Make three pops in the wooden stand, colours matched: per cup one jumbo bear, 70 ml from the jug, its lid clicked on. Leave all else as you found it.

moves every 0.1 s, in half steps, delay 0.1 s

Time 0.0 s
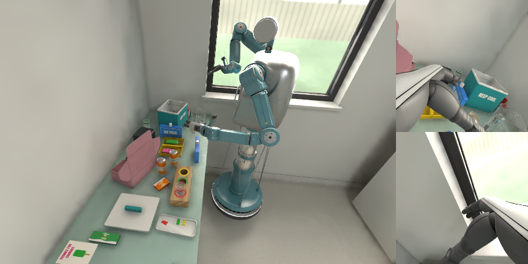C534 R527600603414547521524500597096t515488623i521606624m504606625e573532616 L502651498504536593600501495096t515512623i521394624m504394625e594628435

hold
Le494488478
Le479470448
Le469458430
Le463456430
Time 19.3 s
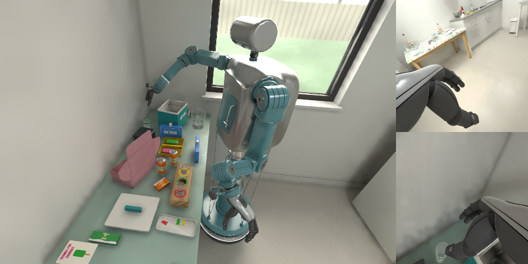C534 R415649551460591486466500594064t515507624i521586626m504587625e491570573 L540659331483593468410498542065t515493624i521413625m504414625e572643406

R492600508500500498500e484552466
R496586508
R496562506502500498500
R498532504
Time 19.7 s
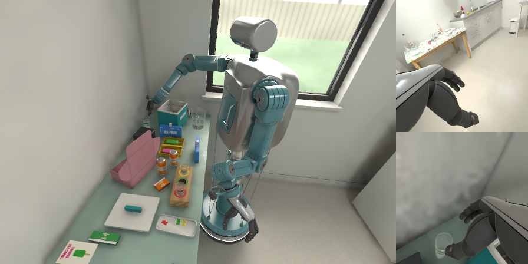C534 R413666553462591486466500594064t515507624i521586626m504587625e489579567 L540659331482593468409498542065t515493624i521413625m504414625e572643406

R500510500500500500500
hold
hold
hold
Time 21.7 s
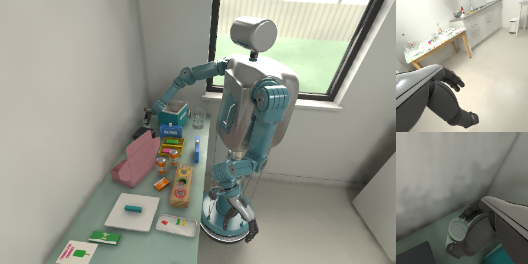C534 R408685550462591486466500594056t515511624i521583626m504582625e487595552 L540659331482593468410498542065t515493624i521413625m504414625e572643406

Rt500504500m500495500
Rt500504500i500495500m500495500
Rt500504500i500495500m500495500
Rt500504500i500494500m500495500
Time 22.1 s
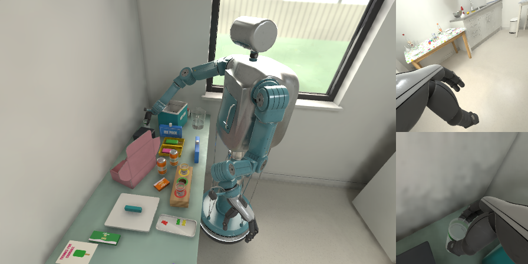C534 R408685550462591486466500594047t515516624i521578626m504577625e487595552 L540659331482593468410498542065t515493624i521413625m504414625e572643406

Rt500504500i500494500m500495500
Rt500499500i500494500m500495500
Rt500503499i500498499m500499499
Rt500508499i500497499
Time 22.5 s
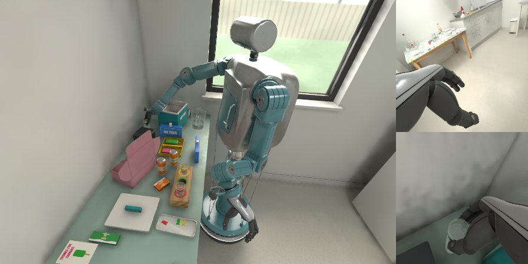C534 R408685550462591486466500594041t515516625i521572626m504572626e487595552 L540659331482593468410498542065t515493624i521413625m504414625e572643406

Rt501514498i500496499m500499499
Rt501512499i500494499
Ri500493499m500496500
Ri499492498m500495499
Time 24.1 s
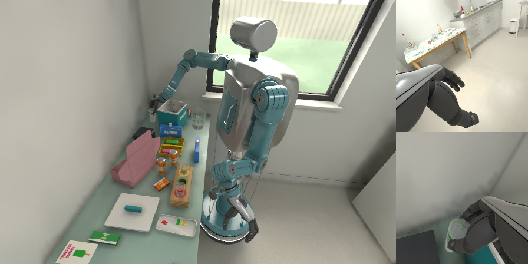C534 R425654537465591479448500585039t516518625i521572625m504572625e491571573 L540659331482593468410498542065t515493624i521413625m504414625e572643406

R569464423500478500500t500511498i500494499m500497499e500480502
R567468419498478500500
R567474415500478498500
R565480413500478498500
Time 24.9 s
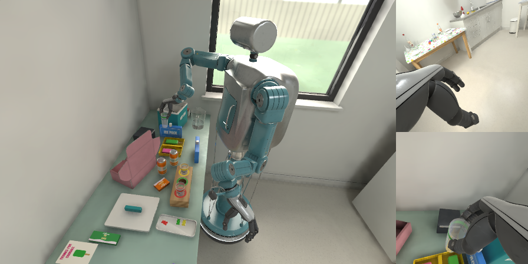C534 R453643502473591470424499565039t515518624i521572625m504573625e487567566 L540659331483593468409498542065t515493624i521413625m504414625e572643406

R553492403498478500500
R551494403500478500500
R549498401500478500500
R545500399500478500500
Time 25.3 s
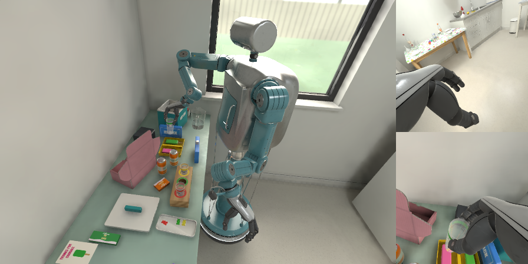C534 R466641479479591465414500550039t515518624i521572625m504573625e479569546 L540659331483593468409498542065t515493624i521413625m504414625e572643406

R541500400500476500500
R541504400500476498500
R539506398498476498500
R535510396498478500500
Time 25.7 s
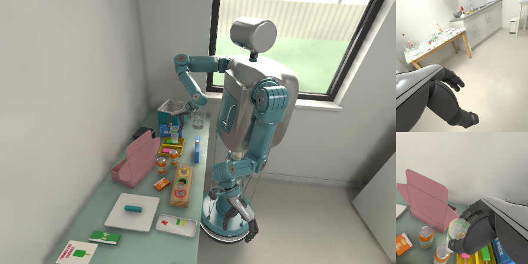C534 R473642460485592463407500537039t515518624i521572625m504573625e478571532 L540659331483593468409498542065t515493624i521413625m504414625e572643406

R533514396498478500500
R531518398500478500500
R529524398500478500500e521532426
R527530398498478500500e525560442
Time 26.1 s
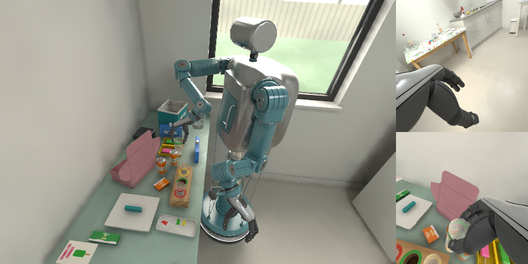C534 R480645438491592461402500522039t515518624i521572625m504573625e480575514 L540659331483593468409498542065t515493624i521413625m504414625e572643406

R525538402498480500500e533586450
R521548408498484500500e541596456
R515558428498488502500e546592465
R511566452498492502500e546584479
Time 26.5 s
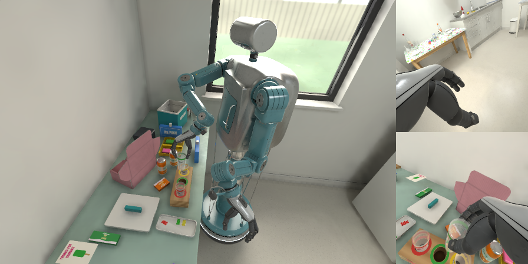C534 R485654418497591460400501509039t515518624i521572625m504573625e487590502 L540659331483593468410498542065t515493624i521413625m504414625e572643406

R506564478e540572496
R500554494500498500500e530556506
R498534502e516534508
hold
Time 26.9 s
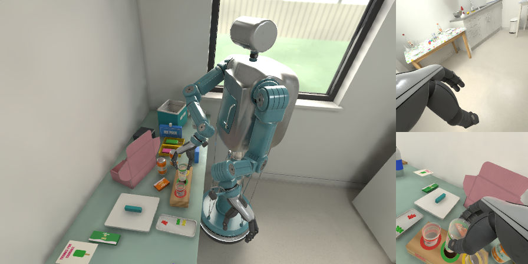C534 R486666413498591460400500506039t515518624i521572625m504573625e495604500 L540659331482593468410498542065t515493624i521413625m504414625e572643406

hold
hold
hold
hold
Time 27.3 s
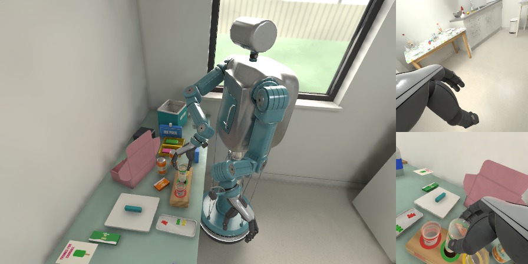C534 R486666414498591459400500506039t515518624i521572625m504573625e495606501 L540659331482593468410498542065t515493624i521413625m504414625e572643406

R498516502498500508500e498488490
R496530502498500516500e500476474
R496538502498500516500e504478470
R498540502500500510500e508490474
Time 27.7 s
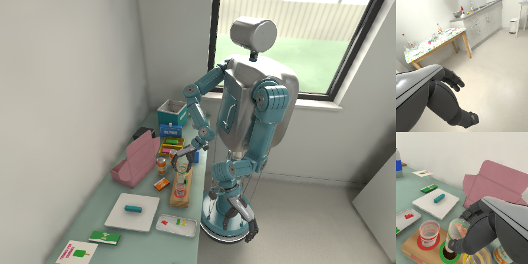C534 R486670414491591458400493506039t515518624i521572625m504573625e495604498 L540659331482593468409498542065t515493624i521413625m504414625e572643406

R498542502e512502482
R498544502e516508486
R498544502e516512488
R500540502e516512488
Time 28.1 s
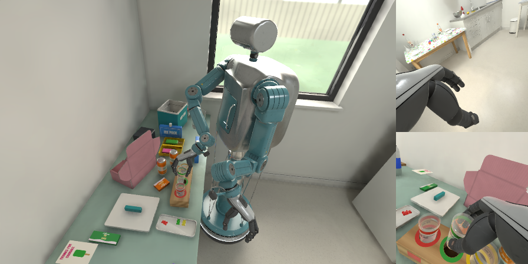C534 R485678414488590458401490506036t516520624i521571625m504572625e498603494 L540659331482593468409497542065t515493624i521413625m504414625e572643406

R500528502t499509499i500494500m501496500e510508494
hold
Rt498509499m500496500
hold
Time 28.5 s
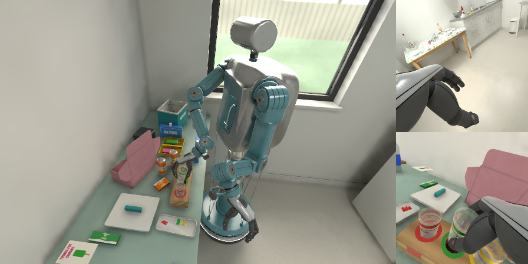C534 R485682414488590458401490506034t516521624i521570625m505571625e500604492 L540659331482593468410497542065t515493624i521413625m504414625e572643406

hold
R500498502500500496500
R500494500502500494500e494500508
R498492498504500486500e494504514
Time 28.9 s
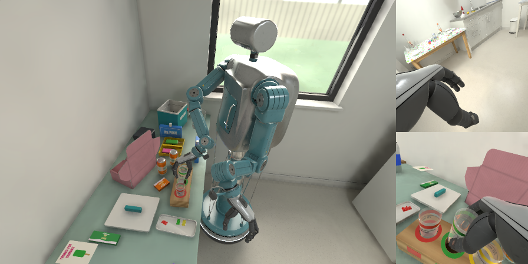C534 R485681414490590459401492506034t514521624i521570626m504571626e499604493 L540659331482593468410498542065t515493624i521413625m504414625e572643406

R498496498506500480500e494508518
R498502498506500482500
R500512498504500486500e504516510
R500518498t501509498e510522508
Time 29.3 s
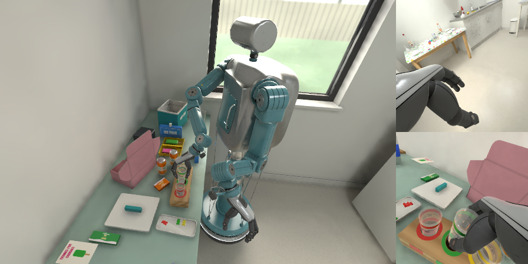C534 R485681413500592462400503506034t514521624i521570626m504571626e498605495 L540659331482593468410498542065t515493624i521413625m504414625e572643406

R500526502e514526506
R500532502e518526502
R500530500e520524502
R500520498t501509499i499495499m501494499
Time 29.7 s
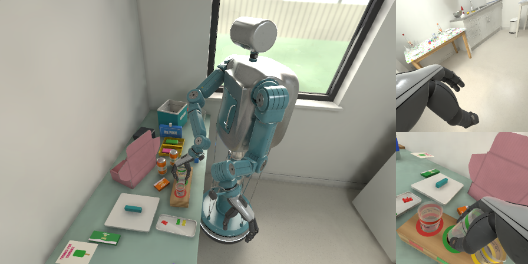C534 R485687414502593462400505506031t515523624i521568625m504571625e501610496 L540659331482593468410498542065t515493624i521413625m504414625e572643406

Rt501506499i499497499
hold
hold
R500500498506490502500m500495498e500502502
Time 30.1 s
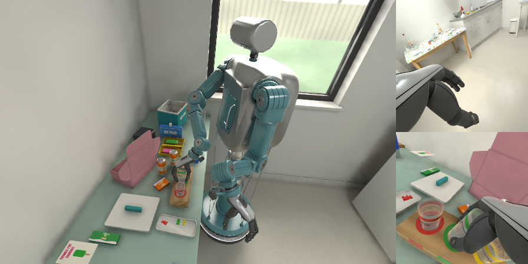C534 R485688414502593462400505506031t515523624i521568625m504570626e502612496 L540659331482593468410498542065t515493624i521413625m504414625e572643406

R500498496510482506500e502504504
R500498496512476506500e502506504
R500498496514476506500
R498500496514476506500e502502500
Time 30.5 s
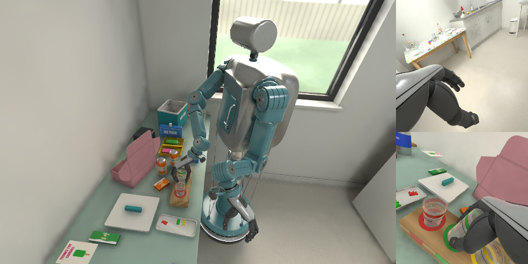C534 R485688413504596471400501491031t516523624i521568625m504570625e503612496 L540659331482593468410498542065t515493624i521413625m504414625e572643406

R500500494512476508500
R500500496512476508500e504504500
R500498496514476506500e504504500
R498500496514476506500
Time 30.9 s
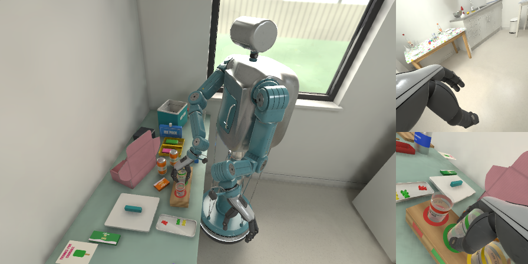C534 R486688413503598480403498476031t516523624i521568625m504570625e503612496 L540659331482593468410497542065t515493624i521413625m504414625e572643406

R500500496512476506500e502502498
R500500496512476508500e506506498
R500500496512478506500t499508499i500497500
R498504498508486504500m500496499e504504496
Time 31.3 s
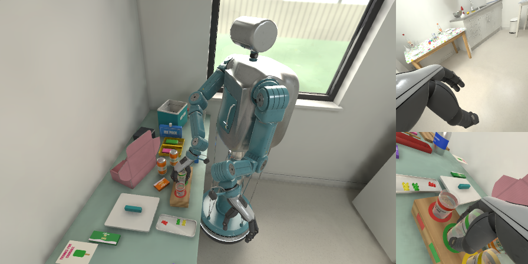C534 R486688412501599490409497459031t516522624i521568625m504570625e504613496 L540659331482593468410497542065t515493624i521413625m504414625e572643406

R498506500
R498506502t498510498i500496499
Rm501495499
hold
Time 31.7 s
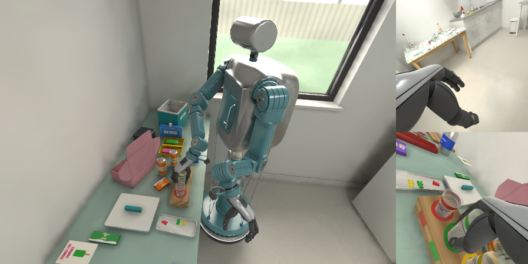C534 R486689412501600492411497455031t516523624i521567625m504570625e505614495 L540659331482593468410497542065t515493624i521413625m504414625e572643406

hold
Li500499500m500501500
Lt500505501i498494501m500511498
Lt500511500i496487500m501533480
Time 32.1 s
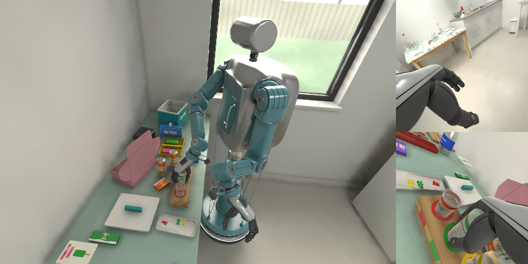C534 R486689412501600492411497455031t516522624i521567625m505570625e505614495 L540659331482593468410497542065t515493624i521413625m504414625e572643406

Lt500516499i495485499m502539461
Lt500514498i496489498m502529458
Li498494498
hold
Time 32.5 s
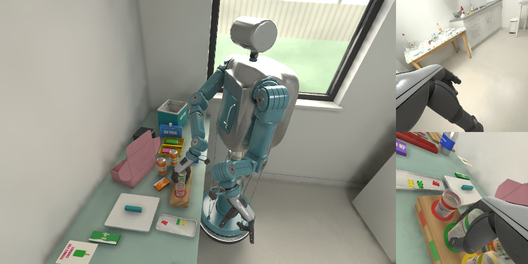C534 R486689412501600492411497455031t516522624i521567625m505570625e505614495 L540659331482593468410497542070t515510624i516396624m506455584e572643406

Lm500501494
Lm500500495
hold
Rt499506499i500498499m500497499 L494502502500504498500t500491501i499504500
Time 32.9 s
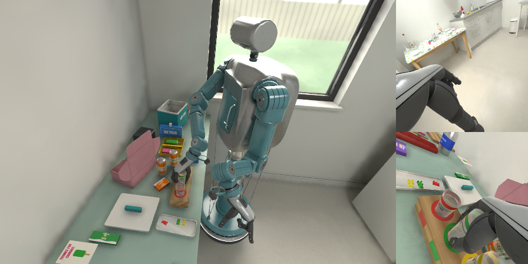C534 R486689412501600492411497455031t516522624i521567625m505570625e505614495 L540659331482593468410497542069t515512623i516399625m506457575e572643406

Rt500501500i500499500m500499500 L480506508502512494500t500485501i499510500
Rt500499500i500501500m500501500 L464512514504520488500t500485501i499510500
Rt500499500i500502500m500502500 L452516521504528486500t500488500i500506499
R498502500t500498500i500503500m500503500 L446518525504534484500t500488500i500507499
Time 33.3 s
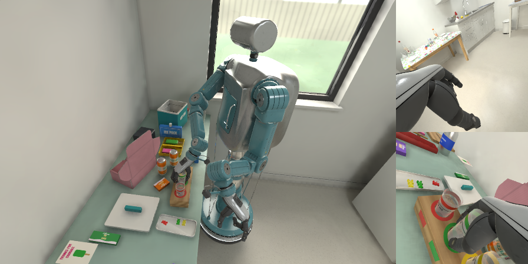C534 R486689412501600492411497455033t516521624i521568625m504570626e505614495 L535661333485595471414502551049t515497624i515410626m506457575e572643406

Rt500498500i500503500m500503500 L446518525504534482500t500487500i500510500
Rt499492500i500510500m500508500 L444518525506534482500t500488500i500511500
Rt499485500i500515500m500513500 L442520525506534482500t500490500i500512500
R500490500t500487500i500514500m500512500 L444520525506534482500t500491500i500512500
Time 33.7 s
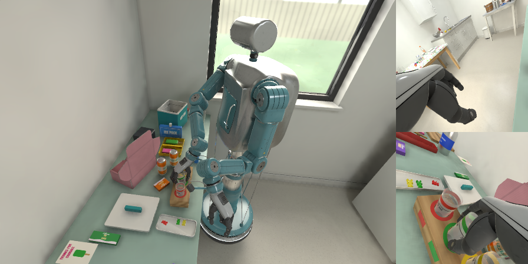C534 R485689412501600492410497456045t515515624i521575625m504576626e505614495 L524665339491597478430510571030t515483625i515420626m506457575e570643405

R502470500t500493500e488496510 L444518525504534484500t500492500i500508500
R500450500t500499500e484494516 L444518525504534484500t501498499i501505499m500500499
R500436500t500501500e482492516 L444518525506534482500t500501500i500503500m500499500
R498430508e476486520 L444520525506534482500t500501500
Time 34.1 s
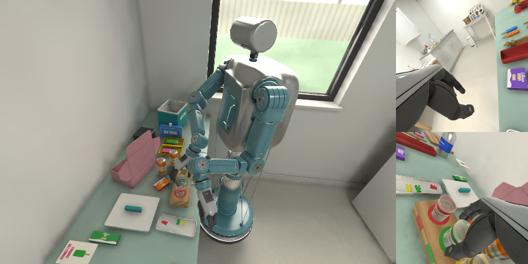C534 R485680412501600492410497456065t515506624i521586625m504586626e502612498 L511669345501598482454516587018t515476624i515430625m506457574e566642403

R496430520t500501500e468482528 L444520527506534484500t500496499i500505499m500500499
R492440542 L444520527506534484500t500499500i500502500m500500501
R489456568 L442518527506534484500t500499500i500502500m500500501
R485480586e459482580 L444518527506534482500t500496499i500505499m500500499
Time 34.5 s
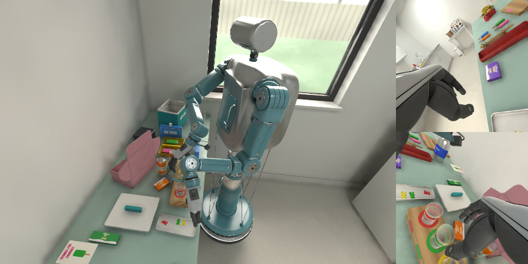C534 R485668418500600492410497456064t515507624i521586625m504586626e496610504 L501673350508598485476517596015t515475624i515433625m506457574e562642402

R483504592e469490584 L444518527504536482500t500501500i500501500m501500500
R487520582 L444520525504536484500t500497499i500504499m500500499
R491524562 L444520525506534484500t500501501i500497501m500500501
R494520538 L444518527506534482500t500500501
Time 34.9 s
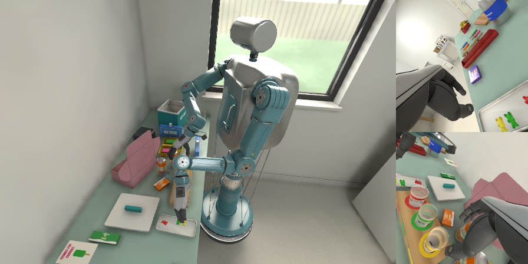C534 R482669436500600492410497456064t515507624i521586625m504586626e490608521 L490677355517597484503515599012t515473623i515436625m506457573e555640400

R498512516502500500500 L442520527506534482500
R500504504 L444520527506534484500
L444520527506534484500
L444520527504534484500e458482492
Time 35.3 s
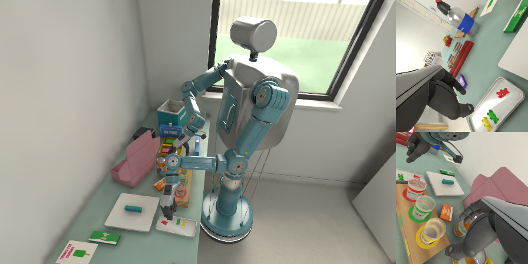C534 R481671439501600492410497456064t515507624i521586625m504586626e490608525 L479681361526595483529509595014t515474625i516433626m506457574e547638400

L444520527504534482500
L450516523506530484500
L460512520506524488500
L474508514504516494500
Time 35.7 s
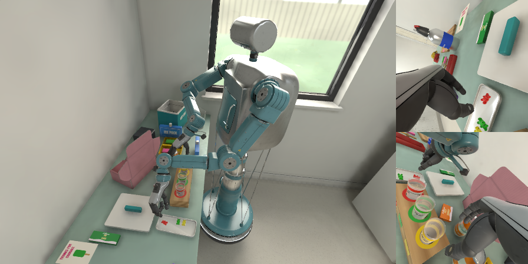C534 R481671440501600492410497456064t515507624i521586625m504586626e490608525 L468685366533592479550502587014t515474625i516433626m506457574e538634399

L488504506
L496502500500502500500
L500500500
hold
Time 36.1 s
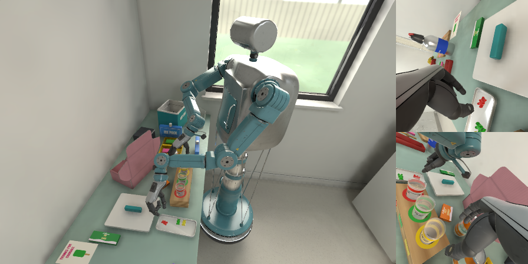C534 R481671439501600492410497456064t515507624i521586625m504586626e490608525 L466686367534591478555500584014t515474625i516433626m506457574e535632400

L502502500
L502520494500502500500
L504538490
L506550486500504500500
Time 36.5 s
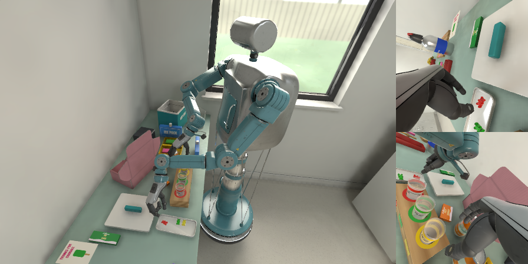C534 R481671439501600492410497456064t515507624i521586625m504586626e490608525 L466690366534591478555500583014t515474625i516433626m506457574e535632400

L508554486
L510546488
L508532492
L508522494
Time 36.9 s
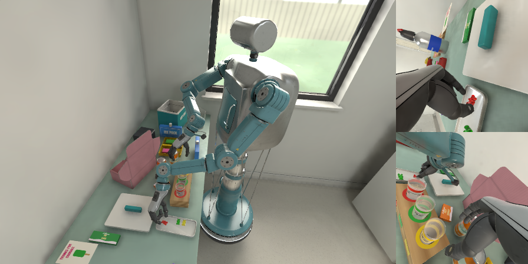C534 R481671439501600492410497456064t515507624i521586625m504586626e490608525 L468698364534591477556500583014t515474625i516433626m506457574e535632399

L506520496
L506514496
hold
hold
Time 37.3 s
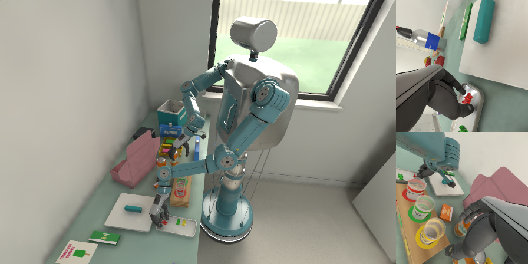C534 R481671440501600492410497456064t515507624i521586625m504586626e490608525 L469702363534591477556500583014t515474625i516433626m506457574e535632399

hold
hold
L500502500t500497500i499503500
L500504500t500494500i500506500
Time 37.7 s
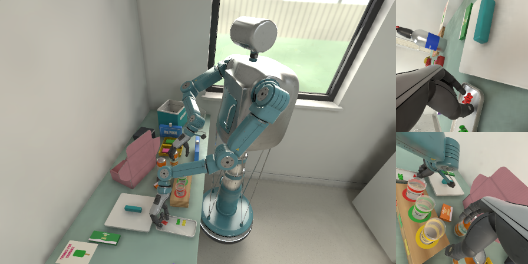C534 R481671440501600492410497456064t515507624i521586625m504586626e490608525 L469702363534591477556500583014t515474625i516433626m506457574e535632399

hold
Lt500495500i501507500
Lt500495500i501508500
Lt500495500i501508499
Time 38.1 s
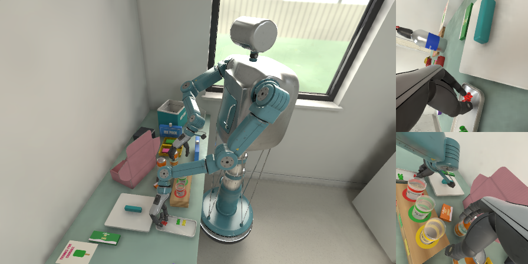C534 R481671440501600492410497456064t515507624i521586625m504586626e490608525 L468702363534591477556500583006t515468625i515437626m506457574e535632399

Lt500499500i501508499
Lt501496498i502508497m500500499
Lt501492497i502511496m500500497
Lt501490497
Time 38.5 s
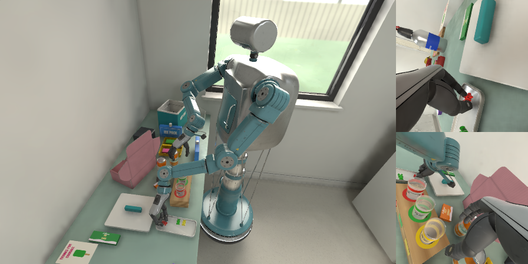C534 R481671440501600492410497456064t515507624i521586625m504586626e490608525 L469702363534591477556500583003t515467624i516441626m506456573e535632399

Lm500500497
Lm500500497
Lm500500497
Lm500500497
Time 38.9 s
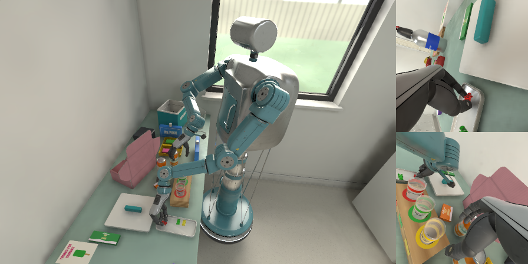C534 R481671440501600492410497456064t515507624i521586625m504586626e490608525 L469702363534591477556500583002t515466624i516442626m506456570e535632399

hold
R498488504t500499500i500502500m500501500 L500492502m500500497
R496468516 L502470502
R492444528498502500500 L502440504500502500500t501493498i501507498m500500497
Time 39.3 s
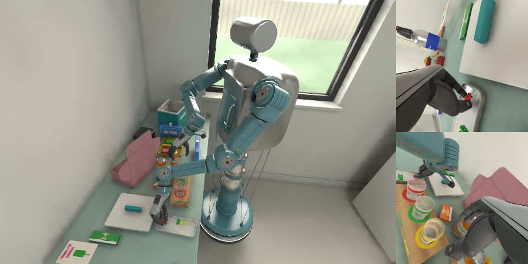C534 R481669440501600492410497456065t515507624i521587625m504587626e490608526 L469700363534591477556500583002t515466624i516442626m507456567e536632399

R488426540498504502500 L506420510500504500500t501496499i500504499m500499498
R479416544496510504500 L508408516500506500500m500499500e530512490
R469416546492518508500 L510404520500508500500t501495499i501505499m500500501e524510488
R459420546490524510500 L514404530500512498500t501494498i501507498
